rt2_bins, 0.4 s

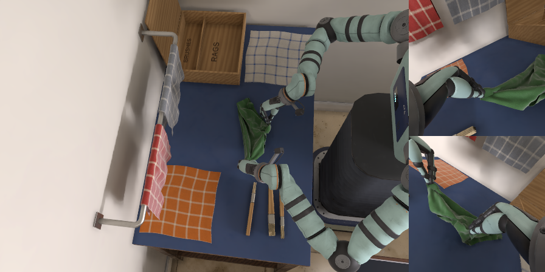R 473 -32 89, 1 31 -95, 100 -4 0, 0, tips 11 36 105, 18 40 105, 2 42 106. L 533 137 87, 0 -43 -91, -100 0 0, 0, tips 11 -37 105, 18 -39 104, 8 -45 108. Base. Camera 519 560 1364, 13 -37 -92, -99 -12 -9

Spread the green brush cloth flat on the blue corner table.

0 127 125 136 134 128 137 255 128 128 128 128 128 128 128 128 128 123 128 138 128 128 128 253 128 128 128 128 128 128 128 128 128 128 128 128
